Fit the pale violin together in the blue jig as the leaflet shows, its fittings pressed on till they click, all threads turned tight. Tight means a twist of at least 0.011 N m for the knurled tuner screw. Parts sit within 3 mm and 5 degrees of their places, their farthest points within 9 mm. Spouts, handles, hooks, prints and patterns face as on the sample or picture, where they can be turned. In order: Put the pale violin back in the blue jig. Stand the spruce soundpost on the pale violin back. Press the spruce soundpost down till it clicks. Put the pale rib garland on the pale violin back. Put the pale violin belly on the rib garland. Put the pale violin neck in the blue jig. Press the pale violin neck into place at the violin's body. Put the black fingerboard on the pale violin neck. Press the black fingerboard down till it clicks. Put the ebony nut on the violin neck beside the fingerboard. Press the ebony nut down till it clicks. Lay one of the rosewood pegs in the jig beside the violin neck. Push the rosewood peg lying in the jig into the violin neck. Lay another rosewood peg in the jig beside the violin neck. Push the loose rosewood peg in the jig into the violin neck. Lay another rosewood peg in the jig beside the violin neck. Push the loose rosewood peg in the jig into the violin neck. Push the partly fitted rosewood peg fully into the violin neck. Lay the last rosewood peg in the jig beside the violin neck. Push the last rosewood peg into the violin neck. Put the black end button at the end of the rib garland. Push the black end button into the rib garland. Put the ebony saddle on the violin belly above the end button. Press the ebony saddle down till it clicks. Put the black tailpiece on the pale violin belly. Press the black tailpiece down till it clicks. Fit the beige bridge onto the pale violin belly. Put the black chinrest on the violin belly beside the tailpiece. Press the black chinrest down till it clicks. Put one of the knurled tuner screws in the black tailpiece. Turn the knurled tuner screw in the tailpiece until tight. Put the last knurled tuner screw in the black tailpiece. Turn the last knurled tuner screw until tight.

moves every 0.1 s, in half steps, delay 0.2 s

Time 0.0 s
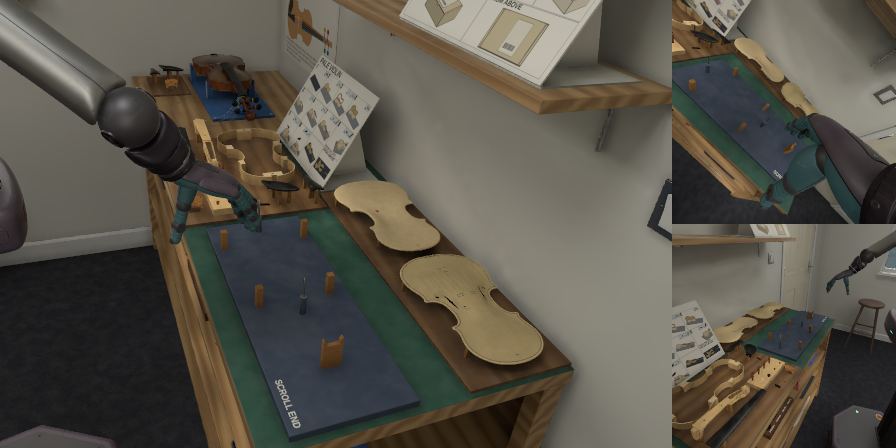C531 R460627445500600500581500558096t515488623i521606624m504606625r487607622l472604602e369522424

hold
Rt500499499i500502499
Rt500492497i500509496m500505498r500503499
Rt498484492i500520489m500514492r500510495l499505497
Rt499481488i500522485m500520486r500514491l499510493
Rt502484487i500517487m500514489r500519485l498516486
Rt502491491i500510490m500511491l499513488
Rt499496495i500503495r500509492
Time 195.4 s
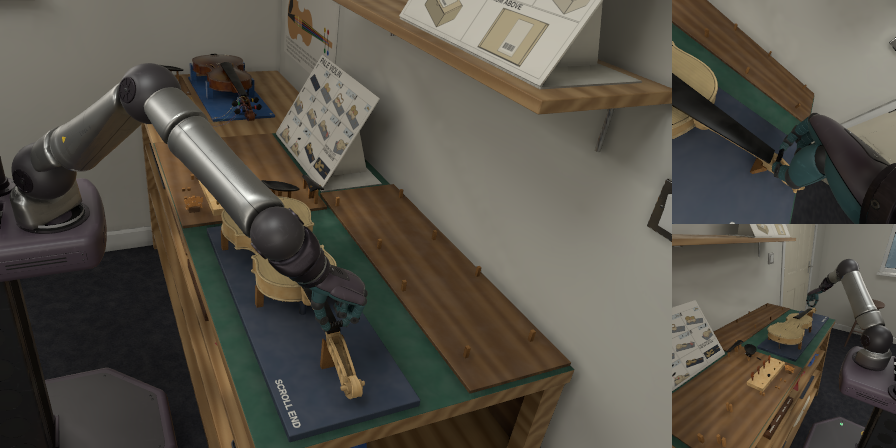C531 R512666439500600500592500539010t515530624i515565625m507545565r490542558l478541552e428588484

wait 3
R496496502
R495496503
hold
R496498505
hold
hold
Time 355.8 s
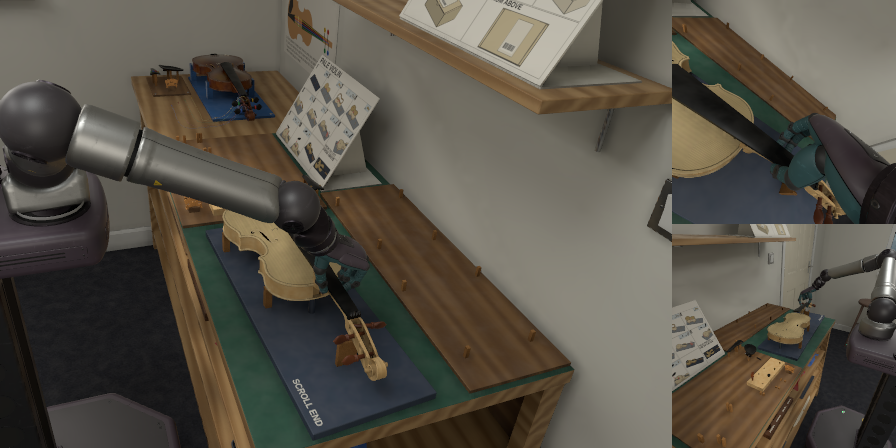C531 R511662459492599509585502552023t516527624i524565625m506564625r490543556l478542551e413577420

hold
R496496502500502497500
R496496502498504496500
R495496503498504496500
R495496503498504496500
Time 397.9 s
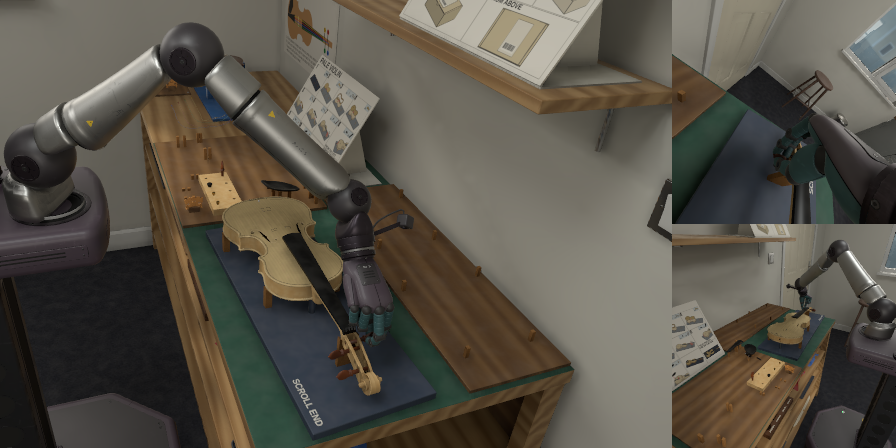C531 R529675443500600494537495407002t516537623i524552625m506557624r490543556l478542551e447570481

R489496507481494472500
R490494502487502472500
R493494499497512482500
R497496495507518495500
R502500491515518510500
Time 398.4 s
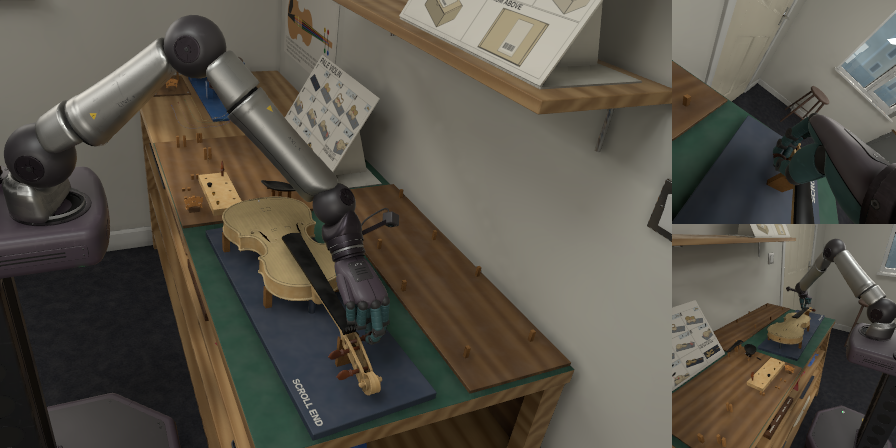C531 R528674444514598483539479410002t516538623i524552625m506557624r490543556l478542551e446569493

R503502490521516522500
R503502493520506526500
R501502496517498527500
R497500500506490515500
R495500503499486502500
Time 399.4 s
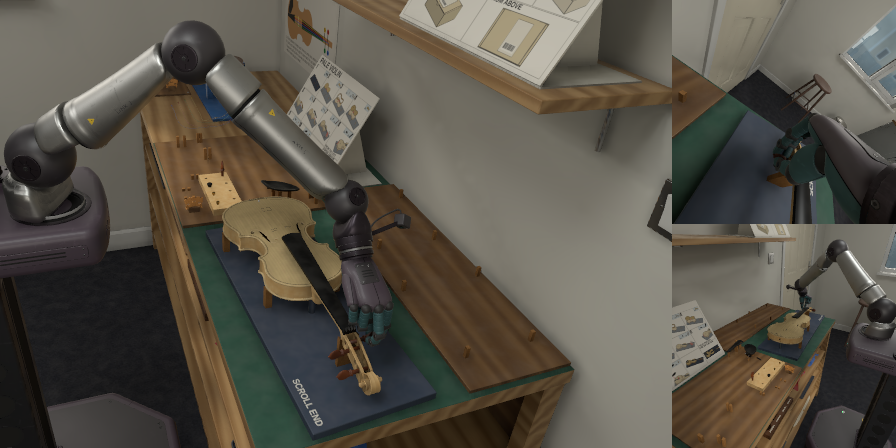C531 R529675443505599490537489408002t516537623i524552625m506557624r490543556l478542551e446569485

R496498499498500499500
hold
hold
hold
hold
R494498498
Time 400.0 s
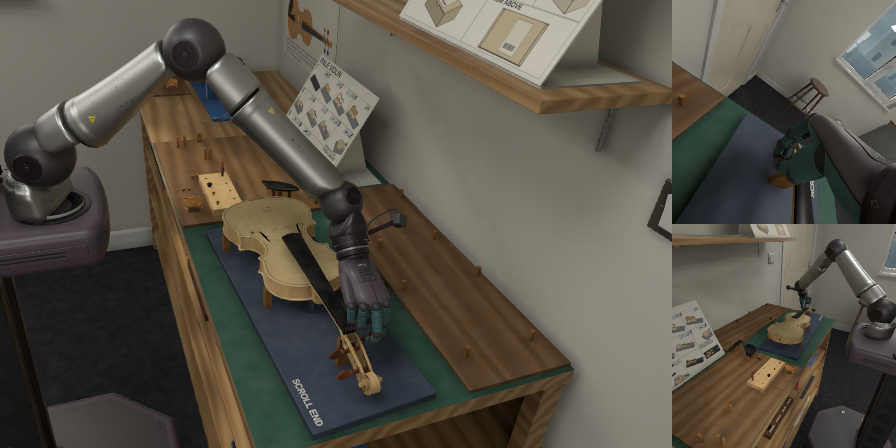C531 R529675443507599489536487408002t516537624i524552625m506557624r490543556l478542551e446569486

R493498497
R491498495
hold
R491500495
R491500495
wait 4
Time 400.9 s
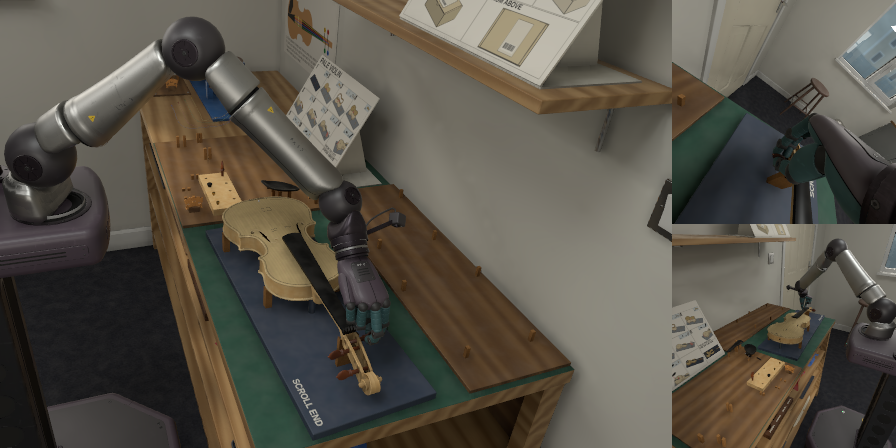C531 R528674443507599489537487408002t517537624i524552625m506557624r490543556l478542551e446568486

R494500498
R497500500t499515494
R500500500
Rt499512496i497491497m500496498
R500500500t500504499i499497499m500498499
Rt501499500i500501500m500501500
Rt501497500i501503500m500503500
Rt500495500i500505500m500505500
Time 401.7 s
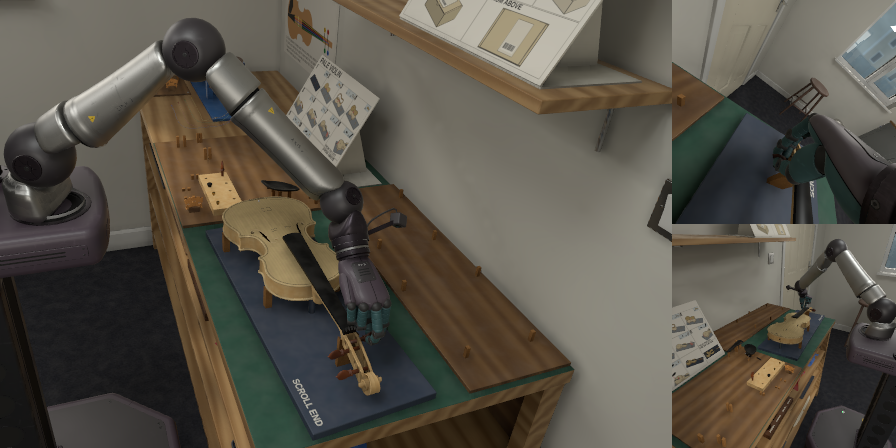C531 R528675443506599489536487408004t517536624i524553625m507557624r490543556l478542551e446569486

Rt499493500i500512500m500508501r500498503l501499504
Rt499496500i500509500m500504501r500499503l500499503
Rt499498500r500498507l501498505
Rm500500501r500500504l500499503
Rr500500504
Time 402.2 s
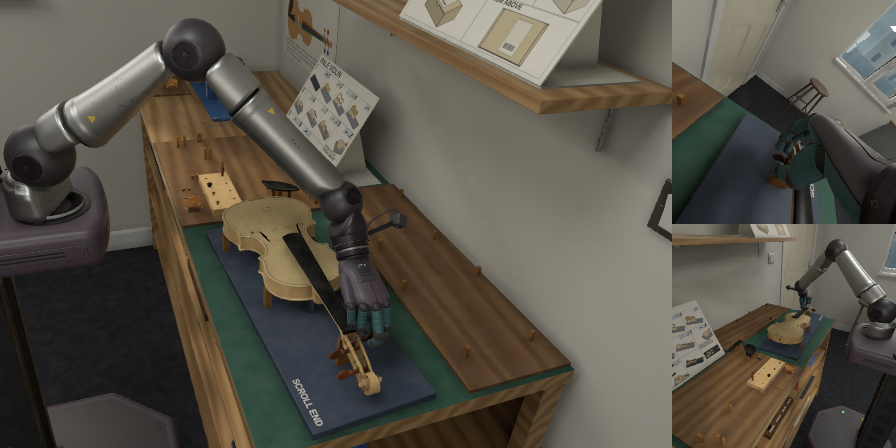C531 R529675443506599489536487408020t516529624i524564625m507564625r490541560l478540554e446569486

Rr500500502l501500502
Rr500500502l501500502
Rr500500502
R497490500l500500502
R497480500r500499501
R497466500
R498458499
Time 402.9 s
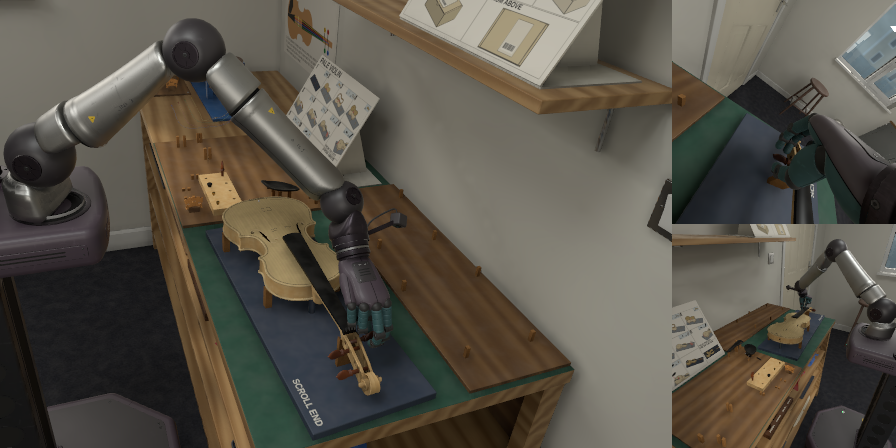C531 R529674443506599489536487408020t516529624i524564625m507565625r490541565l478539559e446568486

R498458499
R498462499
hold
R499486502
hold
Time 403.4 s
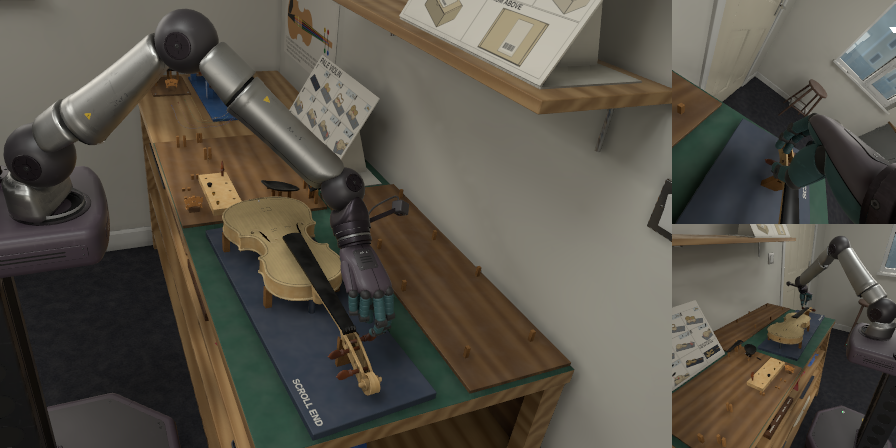C531 R529667443507599489536487408020t516529624i524564625m507565625r490540566l478539559e443565485

hold
hold
R493488505500498500500
R489476514497496500500
R482454529496492502500
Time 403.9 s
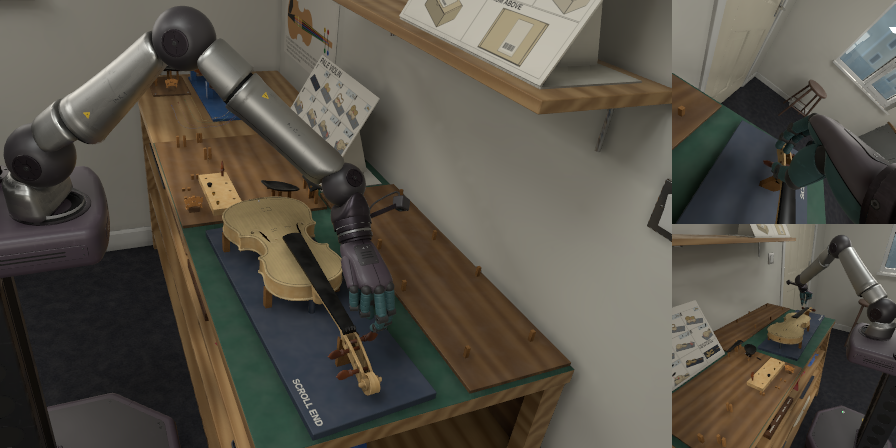C531 R529666444506599489537487408020t516529624i524564625m507565625r490540566l478539559e443564485

R474438546493490502500
R462428567489484504500
R450428588488480506500e434442537
R439440605484476507500e431446542
R433458615482472509500
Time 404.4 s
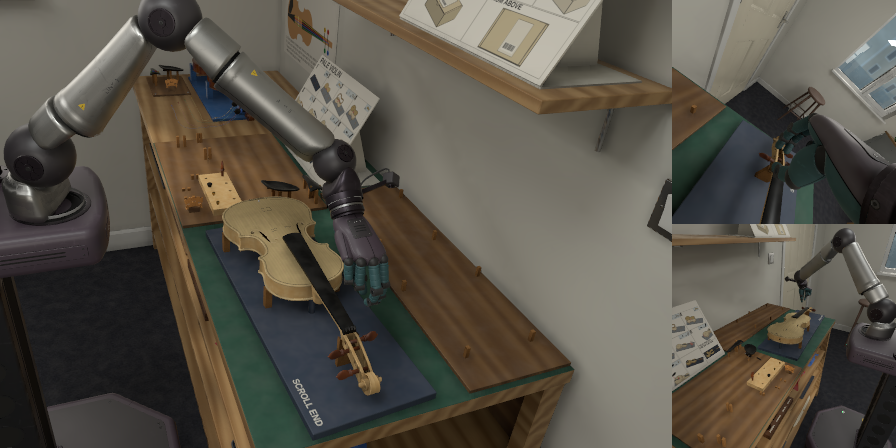C531 R523655453506599484544483412020t516529624i524564625m507565625r490540566l478539559e434556491

R429478623482470509500
R427490626482470509500
R426496628482470509500
R426498628482470509500
R427498626482470509500
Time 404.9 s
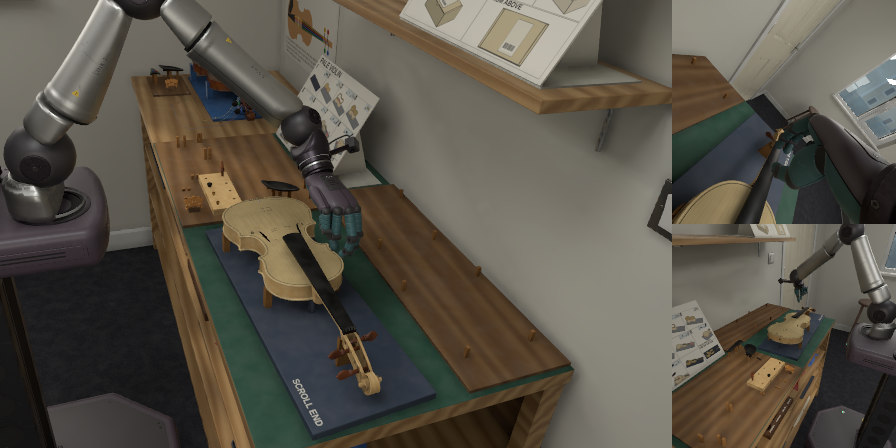C531 R510649477504596473562476425020t516529624i524564625m507565625r490540566l478539559e422548500

R427498626482470509500e465488534
R427500626482470509500e469492532
R427500626481470511500e474494533
R425500625481470511500e474498536
R427498626481470508500e477502538
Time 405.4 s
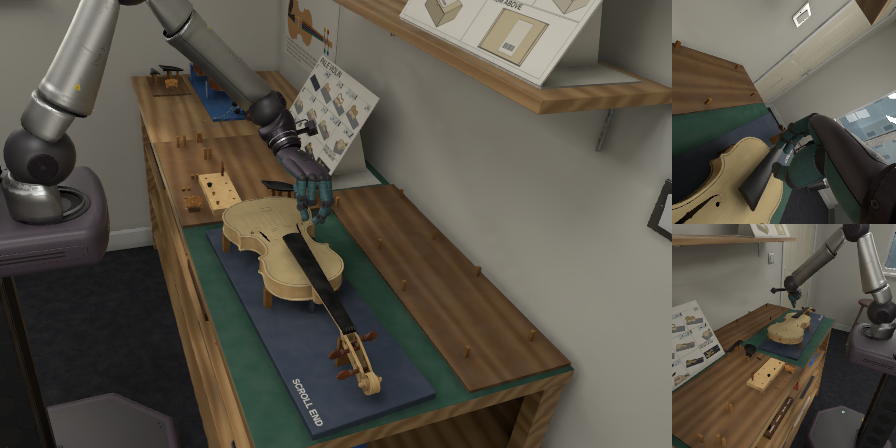C531 R496649502505592462577472443020t516529624i524564625m507565625r490540566l478539559e414545507

R424500626481470508500
R424500626482470509500
R425500625482470509500
R425498625482470509500
R425500625482470509500
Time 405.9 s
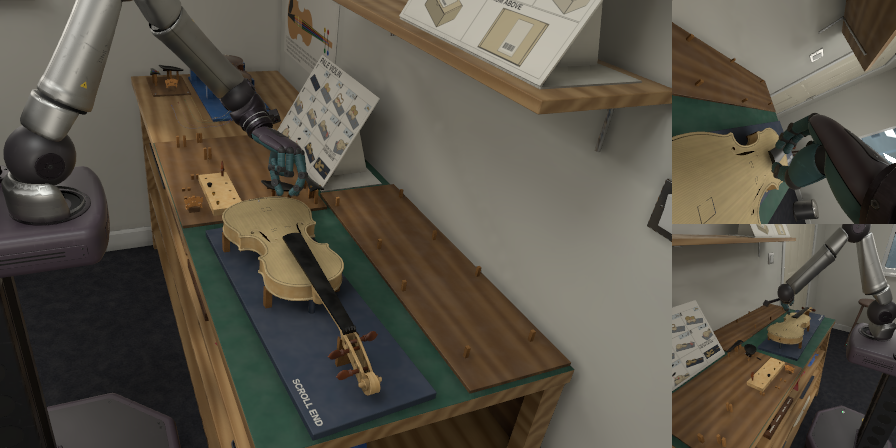C531 R481649528509587452589471464020t516529624i524564625m507565625r490540566l478539559e410546516

R425500625481470511500
R425500625481470511500
R425500625482470509500
R425500625482470509500e490530557
R425500625482470509500e491532559
